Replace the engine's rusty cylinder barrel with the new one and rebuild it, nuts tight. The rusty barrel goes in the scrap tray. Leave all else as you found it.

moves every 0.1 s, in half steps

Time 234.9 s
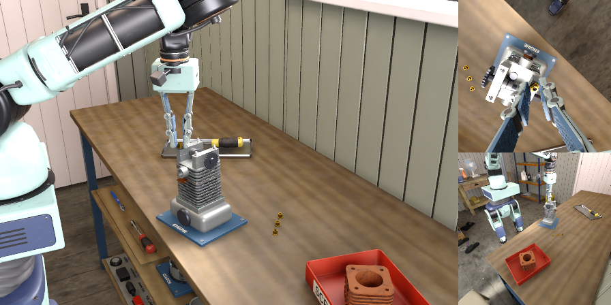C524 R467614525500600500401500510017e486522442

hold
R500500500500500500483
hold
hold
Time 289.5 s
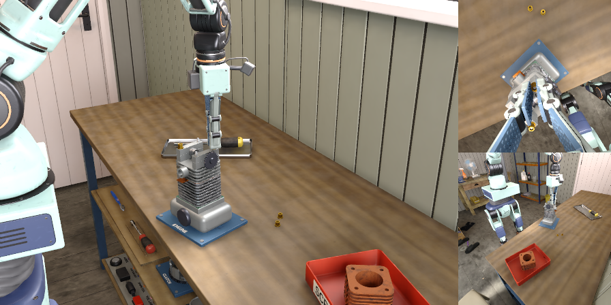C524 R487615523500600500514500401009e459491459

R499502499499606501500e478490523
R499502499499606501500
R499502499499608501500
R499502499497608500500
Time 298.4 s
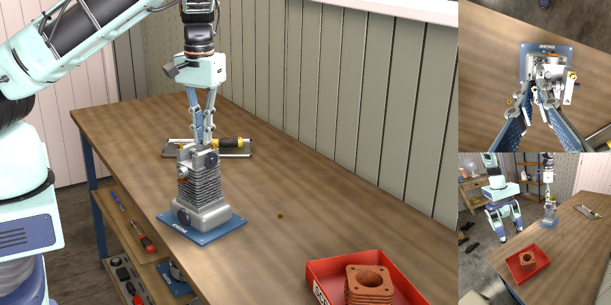C524 R480609514500600500409500542009e480510431

R477510498500448500500e514522494
R486510500501468501500
R494510500499486501500
R497506500500496500500
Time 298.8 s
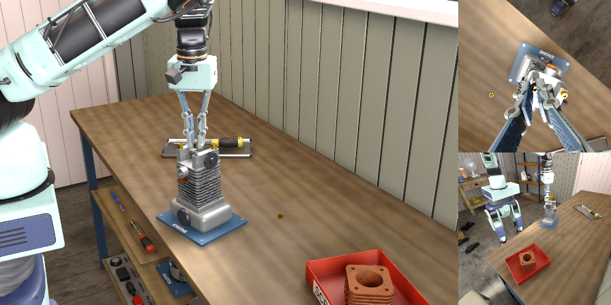C524 R477611514499600500401499517009e482514431

hold
R500500500500500500500
hold
hold
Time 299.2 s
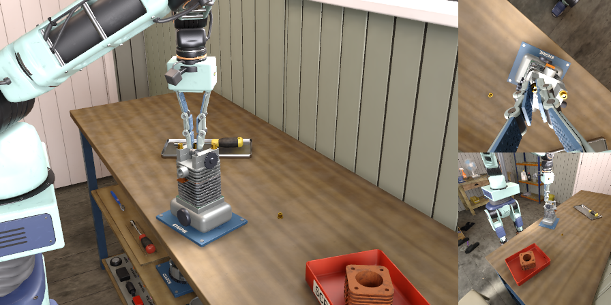C524 R477611514499600500401499516009e482514431

hold
R501502499
R501508499
R501512499
R500512500
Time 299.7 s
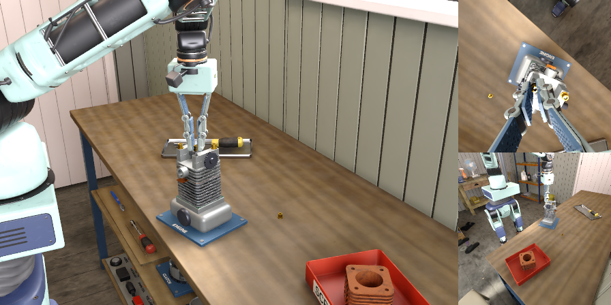C524 R477612514499600500401499517009e482515431

R499510501
R499508501
R500506500500506500500
R500504500500544500500
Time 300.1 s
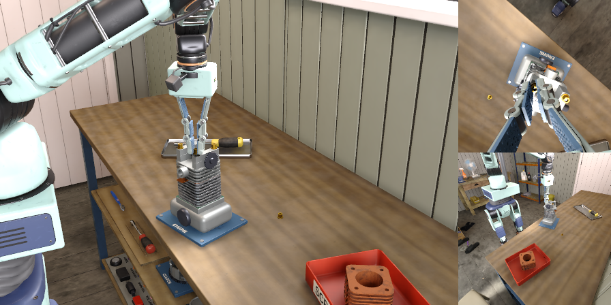C524 R477614514499600500402499518009e483515431

R501500501500584500500
R501500501500602500500e479466513
R501500501499606499500
R503500500499608501500
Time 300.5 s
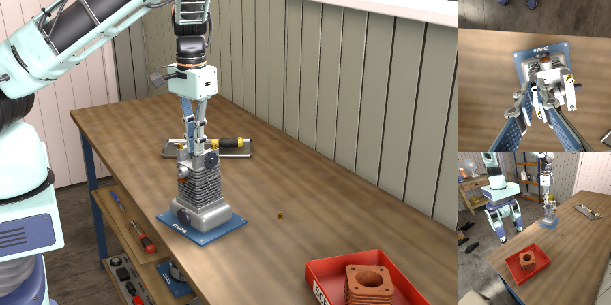C524 R477614514500600500437500578009e478508434

R503500500499606501500e475464517
R503500500499606499500
R503500500499608499500
R503500500497608500500e471468524
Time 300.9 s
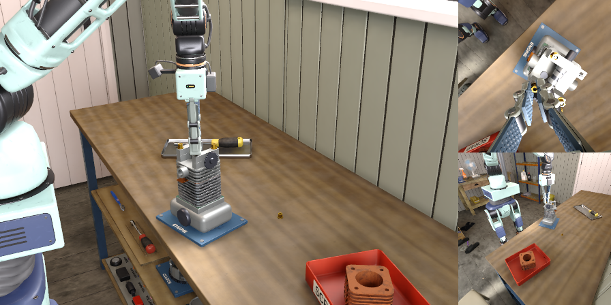C524 R477614514500600501512499599009e472499438

R503500500497606500500
R503500497499606501500
R503500497499606499500
R503500497497606500500e468474527
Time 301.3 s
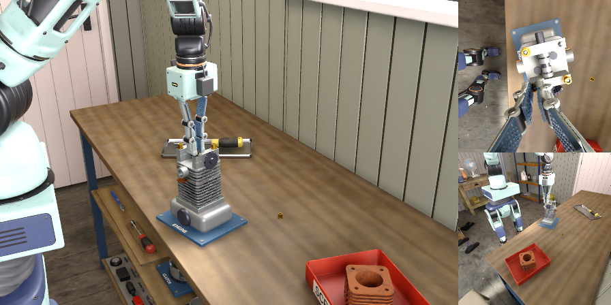C524 R477614514500600501579500561009e465493444

R503500497497608500500
R503500497497608500500
R501500496497608500500
R501500496497606500500e472482523
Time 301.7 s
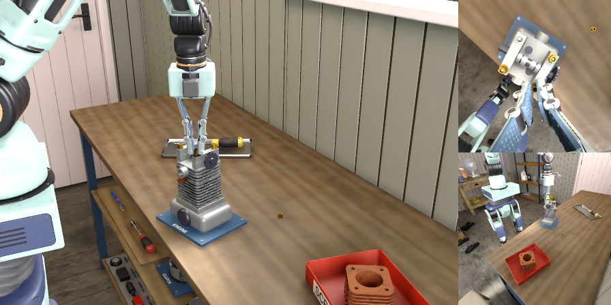C524 R477614514500600501599500485009e458488450

R500500497497606500500
R500500497499606501500
R500500497499608501500
R500500497497606500500
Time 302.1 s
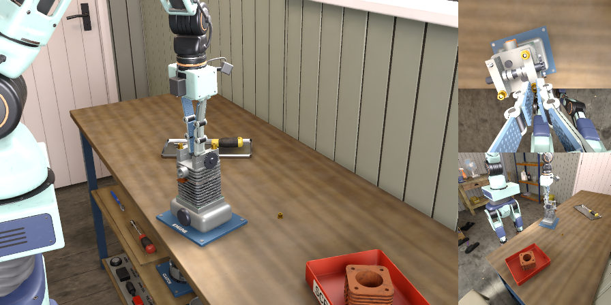C524 R477614514500600500558500418009e452485455

R500500497497606500500e478492520
R500500497499608501500
R500500497499606501500
R499500499499604501500
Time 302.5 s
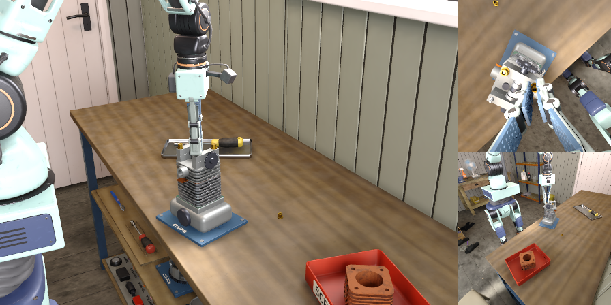C524 R477614514500600500482500402009e447483459

R499500499499606499500
R499500499499606499500
R500500500499606501500
R500500500499606501500e486498517
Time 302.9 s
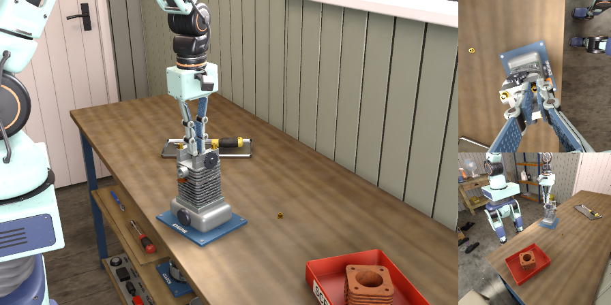C524 R477614514500600500417500444009e441482464

R500500500499606499500
R500500500499606499500
R500500500500600500500
R503500500500562500500
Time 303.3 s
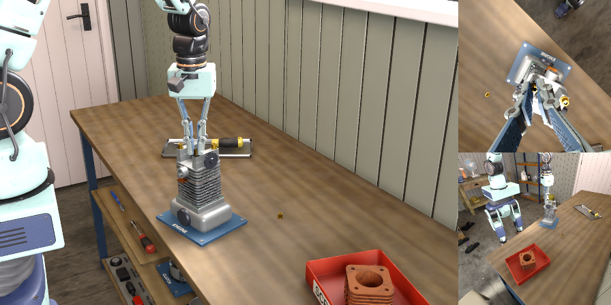C524 R477614514500600500402500519009e437481467

hold
R503500500
hold
R503500500500500500510
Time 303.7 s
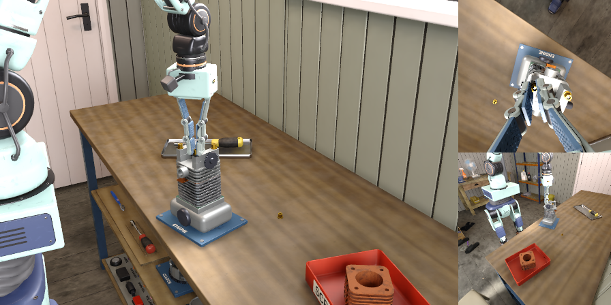C524 R477614514500600500404500529009e437481468

R503500500500500500508
hold
hold
R499500501500492500500
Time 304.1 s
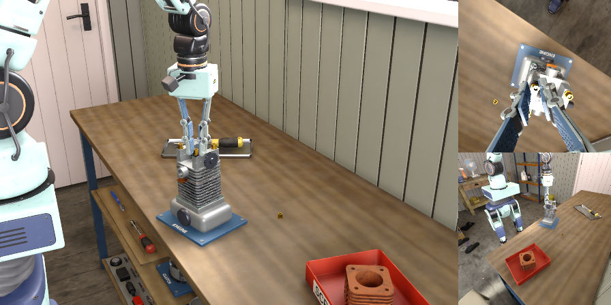C524 R477614514500600500404500529017e437481468

R500500500500454500500
R500500500500412500500
R500500500500392500500e524502478
R500500500500388500500
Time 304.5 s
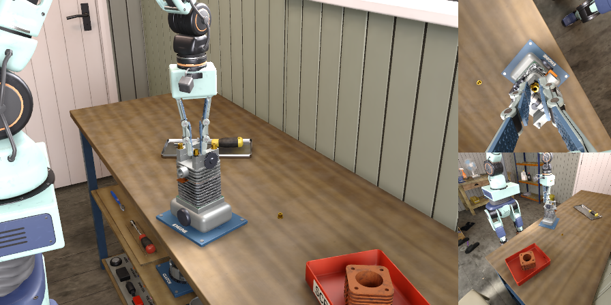C524 R477614514500600500403500475017e440482465

R500500500500388500500
R500500500500388500500
R500500500501390501500
R500500500501390501500
